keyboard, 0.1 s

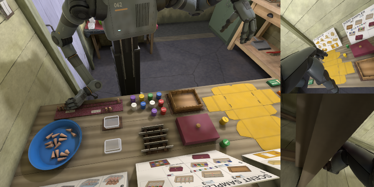R -466 695 457, -95 18 -26, 19 -30 -93, 2, tips 16 33 123, 25 59 125, 6 43 70, -13 40 63. L 442 325 616, 1 100 -1, -50 1 86, 96, tips 17 13 122, 29 -106 123, 6 -107 125, -18 -107 121. Base. Camera 1551, 0 78 62, 100 1 0

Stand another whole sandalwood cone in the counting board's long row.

R> f2 x1
